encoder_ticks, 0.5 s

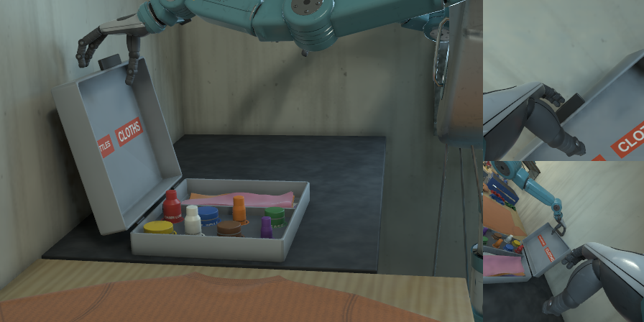R joints 49 42 -37 100 81 -53 -22, 538 -131 334, 25 37 -90, 50 74 44, 80, tips 15 0 125, 21 94 126, 4 95 125. L joints 73 20 -38 43 18 -48 29, 764 329 329, 36 9 -93, -90 -21 -37, 86, tips 15 3 124, 21 -97 126, 5 -97 125. Torso joints 415. Base. Camera -146 1637 540, 41 -88 -25, -91 -42 -3
2610,2521,1630,3190,2972,1445,1803,80,15,0,125,21,94,126,4,95,125,2874,2276,1612,2536,2258,1506,2376,86,15,3,124,21,-97,126,5,-97,125,415,0,0,2048

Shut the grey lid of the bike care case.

2610,2521,1629,3190,2972,1444,1803,80,15,0,125,21,95,126,3,95,125,2870,2261,1613,2492,2258,1527,2375,78,15,-1,125,21,-96,125,5,-95,125,415,0,0,2048
